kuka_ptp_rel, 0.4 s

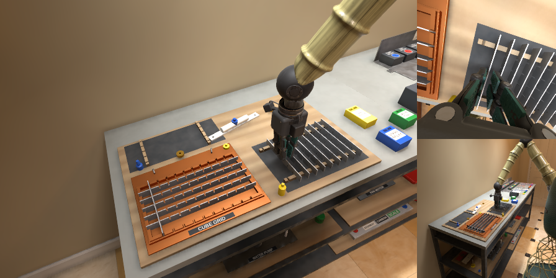R joints 148 20 5 124 -42 -30 53, 598 -285 929, 0 0 -100, -38 -93 0, 13. Torso joints 617. Base. Camera 340 217 1490, 57 -47 -68, -69 -71 -9

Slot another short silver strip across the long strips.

PTP_REL {A1 -2.31, A2 -1.52, A3 -0.76, A4 0.12, A5 -0.86, A6 3.01, A7 0.52}
